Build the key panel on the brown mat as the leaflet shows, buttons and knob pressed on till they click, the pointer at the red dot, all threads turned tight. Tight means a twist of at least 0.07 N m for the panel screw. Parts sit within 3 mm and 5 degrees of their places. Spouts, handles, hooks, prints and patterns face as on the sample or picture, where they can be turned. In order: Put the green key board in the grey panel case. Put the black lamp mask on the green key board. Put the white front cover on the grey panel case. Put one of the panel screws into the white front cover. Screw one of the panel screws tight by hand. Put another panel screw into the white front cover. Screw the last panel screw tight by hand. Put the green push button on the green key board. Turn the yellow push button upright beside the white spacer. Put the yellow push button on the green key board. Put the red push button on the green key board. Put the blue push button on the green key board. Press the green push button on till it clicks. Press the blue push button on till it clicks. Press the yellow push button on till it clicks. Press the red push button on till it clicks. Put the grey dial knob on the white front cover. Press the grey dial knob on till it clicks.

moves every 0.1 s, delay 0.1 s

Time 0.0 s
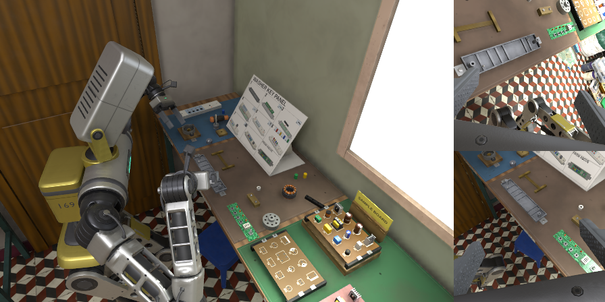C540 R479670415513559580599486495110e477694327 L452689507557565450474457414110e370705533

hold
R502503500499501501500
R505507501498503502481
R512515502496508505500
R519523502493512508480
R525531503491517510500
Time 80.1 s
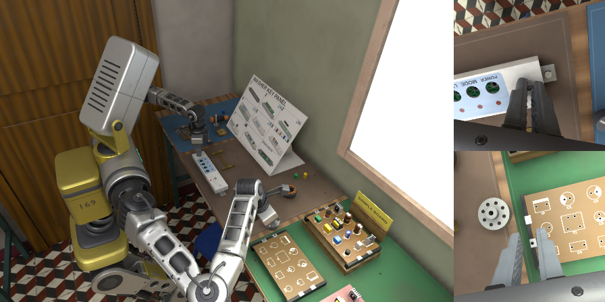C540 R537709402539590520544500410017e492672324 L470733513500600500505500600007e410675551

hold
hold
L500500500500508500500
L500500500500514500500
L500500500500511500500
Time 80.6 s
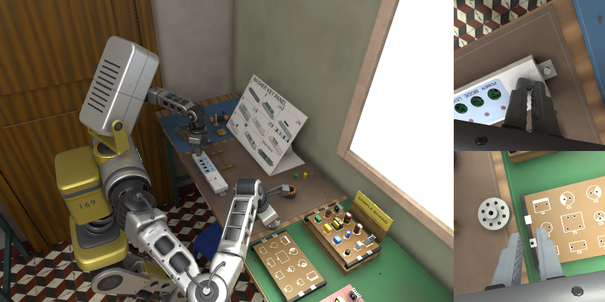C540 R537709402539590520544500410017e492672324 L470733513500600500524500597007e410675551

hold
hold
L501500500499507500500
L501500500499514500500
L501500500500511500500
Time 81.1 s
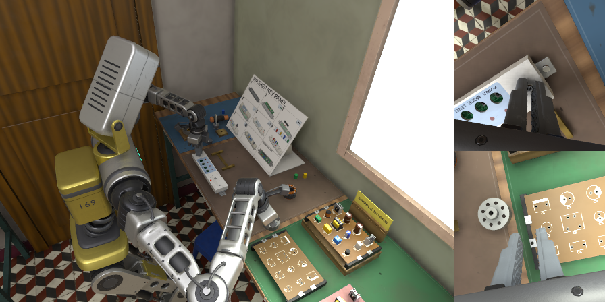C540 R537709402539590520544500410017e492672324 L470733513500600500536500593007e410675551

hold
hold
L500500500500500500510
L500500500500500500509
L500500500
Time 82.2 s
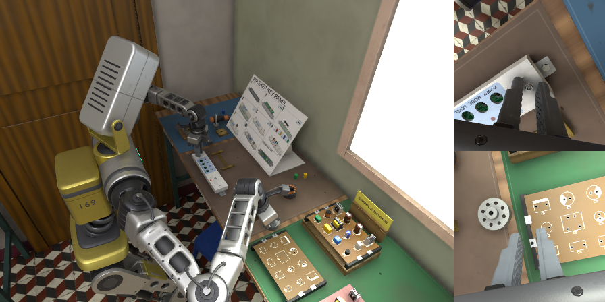C540 R537709402539590520544500410017e492672324 L471733513500600500531500595016e410675551

L500500500500451499500
L500500500500450500500
L500500500500450500500
L500500500500451500500e500500500
L500500500500460500500
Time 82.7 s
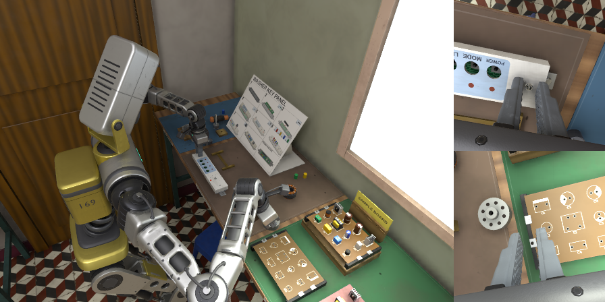C540 R537709402539590520544500410017e492672324 L471733513500600500449500586016e410676551

L500500500500471500500
L500500500500484500500
hold
L500500500
hold
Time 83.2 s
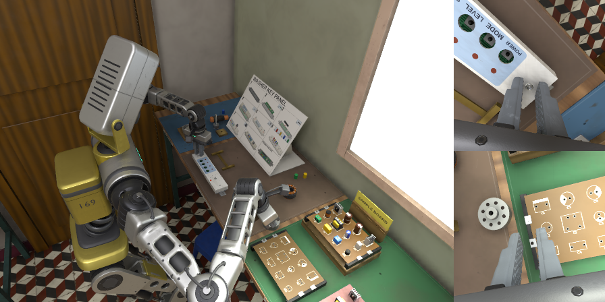C540 R537709402539590520544500410017e492672324 L471732513500600500416500555016e409676551

L500500500500501500484
L500500500500508500500
L500500500500518500500
L500500500500533500500
L500500500500547500500
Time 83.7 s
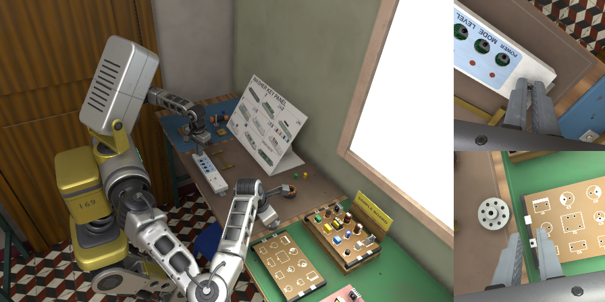C540 R537709402539590520544500410017e492672324 L471733513500600500428500569007e409676551

L500500500500554500500
L500500500500554500500e500494501
L500500500500544500500
L500500500500532500500
L500500500500518500500
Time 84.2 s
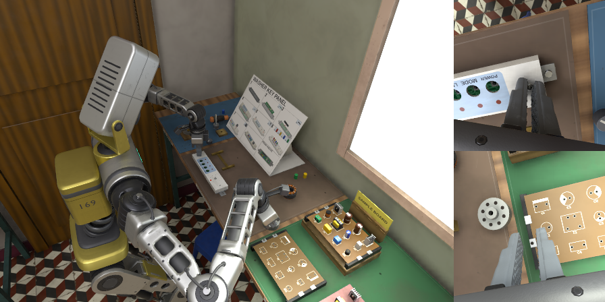C540 R537709402539590520544500410017e492672324 L471733513500600500505500600007e410674551

hold
L500500500500502500500
hold
hold
L500500500500508500500
L500500500500515500500
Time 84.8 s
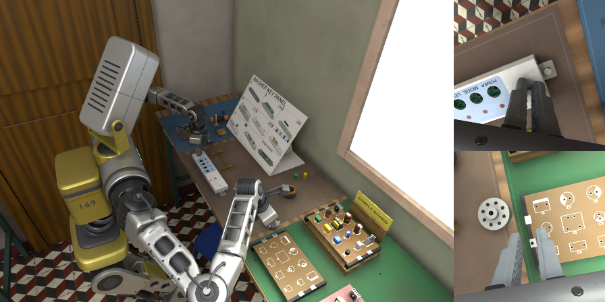C540 R537709402539590520544500410017e492672324 L471733513500600500515500599007e410674551

L500500500500512500500
hold
hold
L500500500500509500500
L500500500500515500500
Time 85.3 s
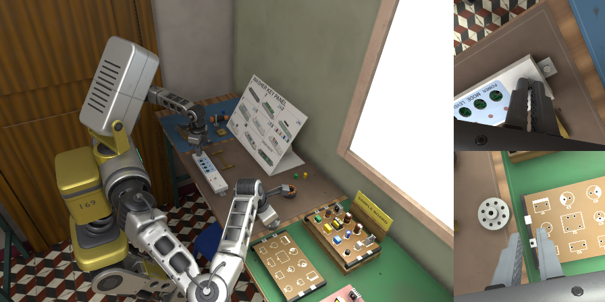C540 R537709402539590520544500410017e492672324 L471733513500600500529500596006e410674551

L500500501500512500500
hold
hold
L500500501500500500510
hold
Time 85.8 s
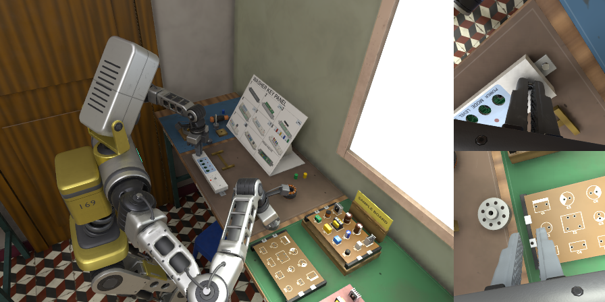C540 R537709402539590520544500410017e492672324 L471733513500600500542500591006e410674551

L500500500
hold
hold
R499500504501504502500 L500497500
R498501510502510504503 L500494500500499500500
R497502520504518508500e520503521 L500488503500496499500
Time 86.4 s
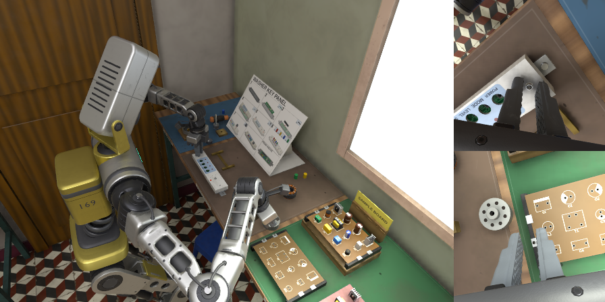C540 R537709403538590519541502409018e492672325 L471732513500600500542500591016e410674551

R495505529505527512504e528504533 L501483506500491498500
R493508536506535515500 L502479511501483496500
R493512540506540516503 L503478517501474495500
R493514542505542516500 L503478522501467493500
R492517543504542515500 L504480525501463491503
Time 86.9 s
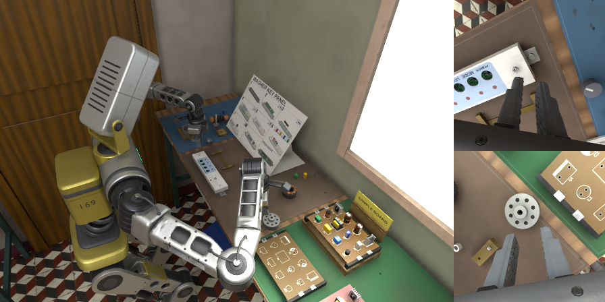C540 R534713421523597511482515403027e506676343 L472722518506600502513497599016e406671552

R491519542502542513500 L504482526500462490500
R492520540500542512500 L504483526498462489506
R493520536499538511500 L504484526497461488500
R494518530499531509500 L504485526496461488500
R496514520499522505500 L504485525495462488500e483496501
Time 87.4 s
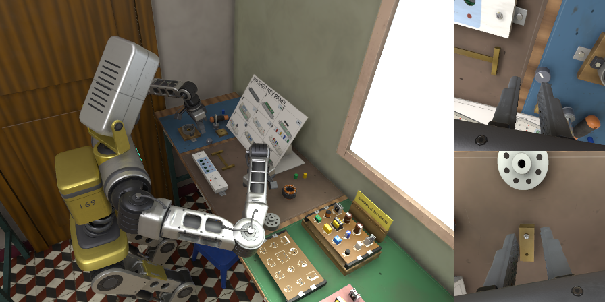C540 R530723441504600502420504440027e514683369 L474713532522597509445504584022e396669553

R498509512499513503500 L504486526494463488505e484496500
R499504505499506501500 L504486526493463486500e484497500
L504487526492463486503
R500500500 L504487525490464485500
L504487525489465485503
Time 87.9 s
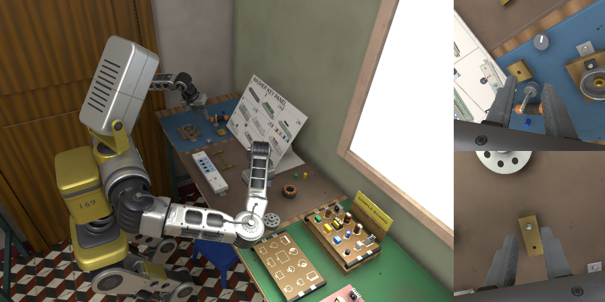C540 R529726446500600499411500455027e514685377 L476705546536592517409530529030e388667553

L503488526488465484500
L504488526488466484500
L504489526487466484500
L504489526485466483504
L503490525484467482500
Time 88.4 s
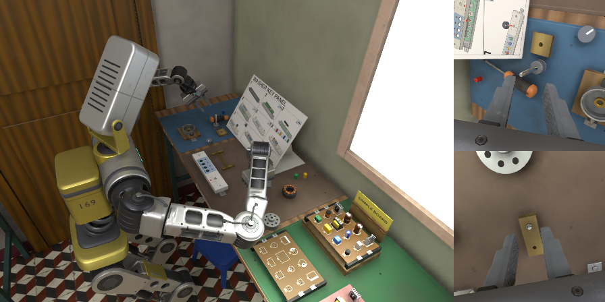C540 R529727446500600500411500455027e514685377 L478699560549584523424554463037e382668553

L503490526484469482500
L503491526483470481500
L504491526482470480500
L503492525481470480500
L503493525480471480503
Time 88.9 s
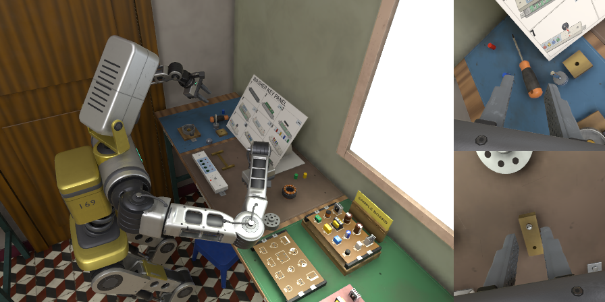C540 R529726446500600500411500455027e514685377 L480694573561573529479551417037e376668552

L503494526479473480500
L503494525479474479500
L503497523480477481500
L503499519482480483500
L502500514487486488500
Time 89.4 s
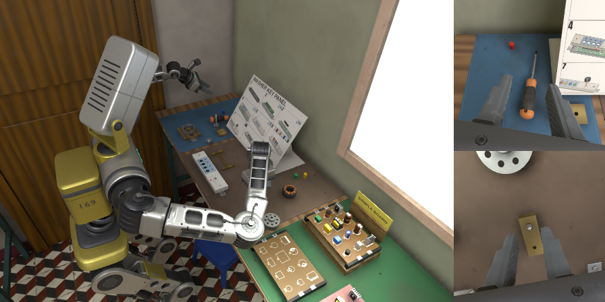C540 R529726446500600500411500455027e514685377 L482691586570562535534514407040e374669551

L501500509493492493500
L500500504497496497500
hold
hold
hold
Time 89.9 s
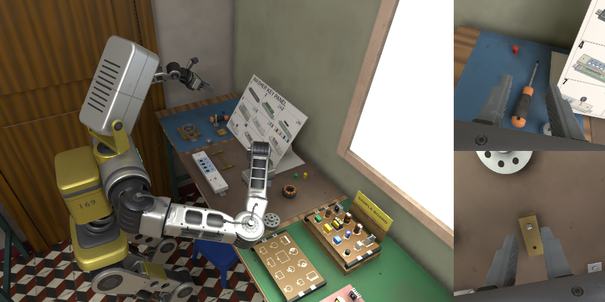C540 R529726446500600500411500455027e514685377 L482691589572559537545500411040e374669551

R500504500501500500496
R500508501501500500487
R500513501 L500500500
R500516501
R500516501
R500513501
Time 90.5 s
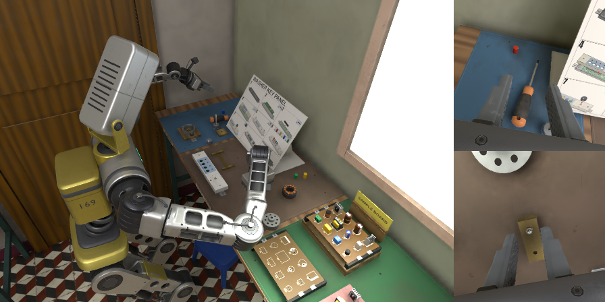C540 R529731446500600500411500455018e514687376 L482691589572559537545501411040e374669551

R500508500
R500505500
hold
R500501500
hold
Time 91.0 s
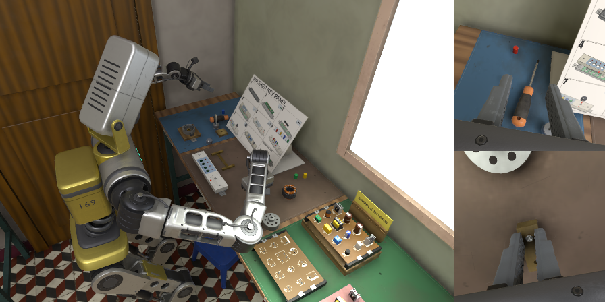C540 R529736447500600500411500455014e513689376 L482691589572559537545501411040e374669551

hold
R500500500500500500486
hold
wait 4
R500498500
R500494500
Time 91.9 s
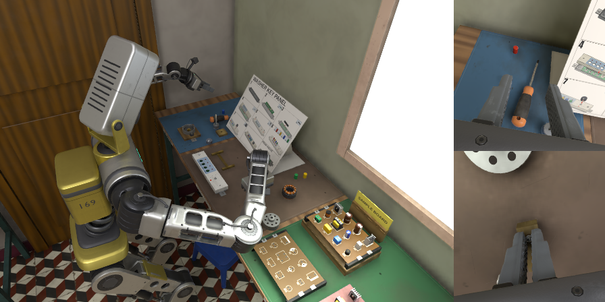C540 R529736447500600500411501455007e513689376 L482691589572559537545501411040e374669551

R500489500500496500500
R498485501500491500500
R496484502499480500500
R493485504499469501500
R491489505500458501500
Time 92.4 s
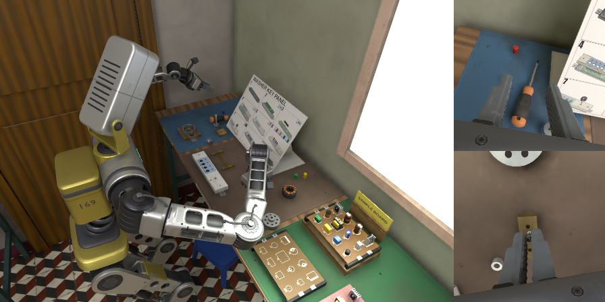C540 R528729447500600500422500437007e514686377 L482691589572559537545501411040e374669551

R490492506500451500500
R489494506500447500500
R489495506500446501500
R489496505500446501500
R489496505500447500500
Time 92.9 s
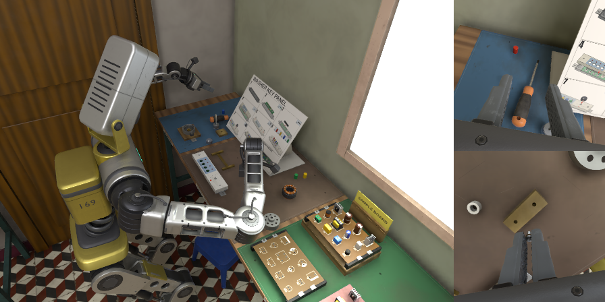C540 R523725450500600500502500400007e515682379 L482691589572559537545501411040e374669551

R489496506500446500500
R489497506500446501500
R489498506500446501500
R489498506500446500500
R489498506500446500500
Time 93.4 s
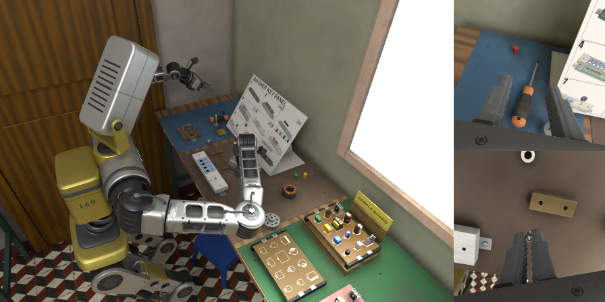C540 R517723453500600500585500447007e515680382 L482691589572559537545501411040e374669551

R489498506500446501500
R489499506500446501500
R489499506500447500500
R489499506500447500500
R489500506500446501500
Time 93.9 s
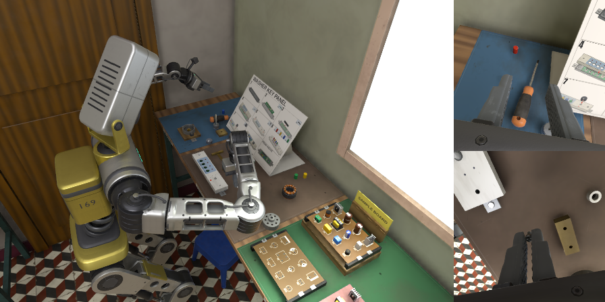C540 R511723457500600500591500541007e515678385 L482691589572559537545501411040e374669551

R489501506500446501500
R489501505500446501500
R490501505500446500500
R490501506500446500500
R489501507500446500500
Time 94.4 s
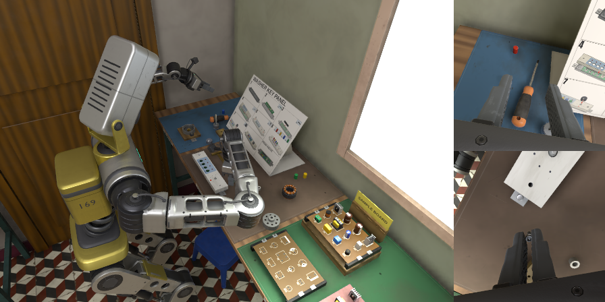C540 R505723460500600500516500599007e515676388 L482691589572559537545501411040e374669551

R489502506500446501500
R489502505500446501500
R489503506500446500500
R489504506500446500500
R489505506500447500500
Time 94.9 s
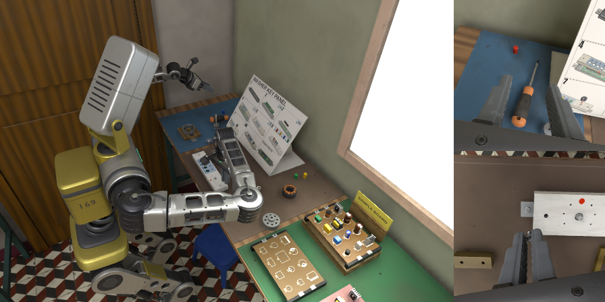C540 R499724463500600500427500568007e515675392 L482691589572559537545501411040e374669551

R490505505500452500500
R492505504500459500500
R494504503500470500500
R496503502500481500500
R498502501500491500500
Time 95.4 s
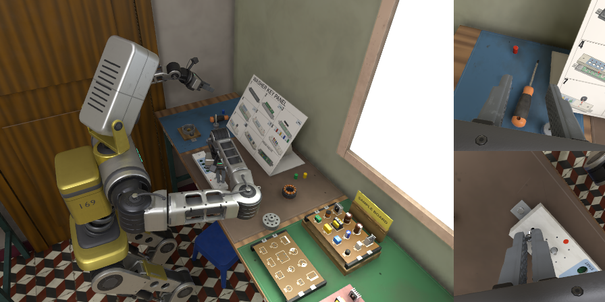C540 R495727465500600500400500502007e514676395 L482691589572559537545501411040e374669551

hold
hold
hold
R500502501
R499504502
R499505502
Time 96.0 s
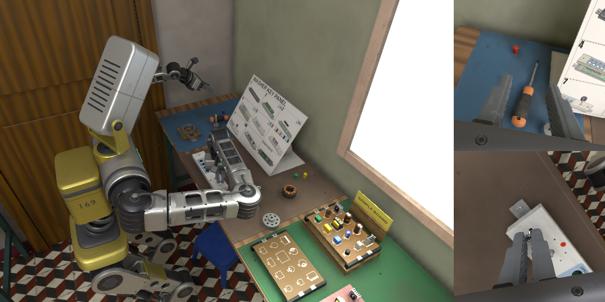C540 R495728466500600500400500497007e514676396 L482691589572559537545501411040e374669551

R499505502
hold
R500501500
hold
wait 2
R500501500499500501500
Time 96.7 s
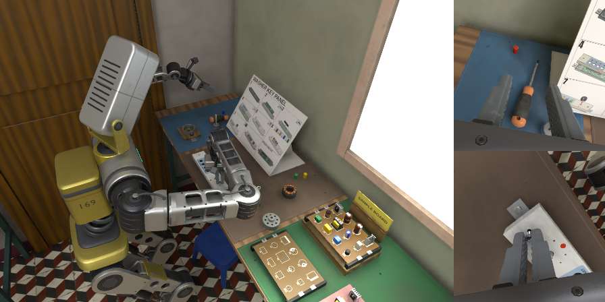C540 R494729466500600500400500497007e514677396 L482691589572559537545501411040e374669551

R500502500
R500504500
R500504500
R500503500
hold
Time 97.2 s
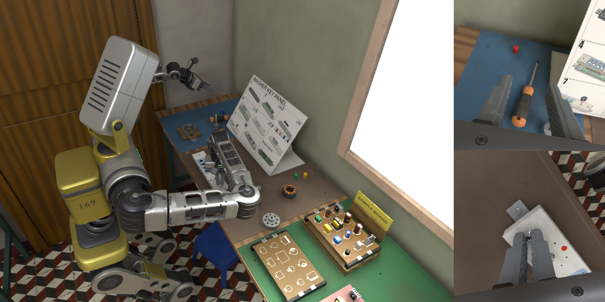C540 R494731466499600500400499497007e513677397 L482691589572559537545501411040e374669551

hold
R500501500500500501500
R500502500
R500504500500500501500
R500506500
R500505500
